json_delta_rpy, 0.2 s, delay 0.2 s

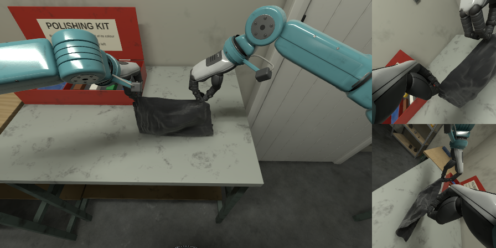R 521 -51 999, 6 0 -100, 10 100 0, 0, tips 16 43 123, 22 55 125, 5 52 123. L 524 141 999, 6 0 -100, -99 15 -6, 0, tips 15 -44 122, 21 -55 125, 5 -51 123. Base. Head 0 52. Camera 145 0 1353, 62 0 -78, 0 -100 0

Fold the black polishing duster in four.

{"right": {"position": {"x": -11.7, "y": -0.2, "z": -9.5}, "rotation": {"roll": 0.0, "pitch": 0.8, "yaw": -0.1}}, "left": {"position": {"x": -12.4, "y": 0.9, "z": -9.6}, "rotation": {"roll": 0.0, "pitch": 1.0, "yaw": 0.0}, "grip": 0.01}}
